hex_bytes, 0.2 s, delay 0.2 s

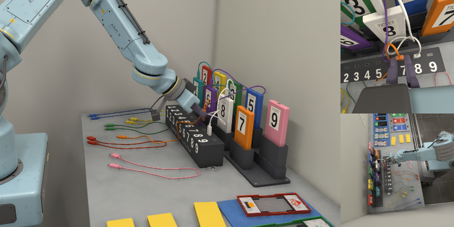R 91 292 924, 73 65 21, 27 0 -96, 14. Base. Camera 1212, 1 31 95, 100 -3 0

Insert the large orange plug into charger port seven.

7F6801806800800800FF6800800800
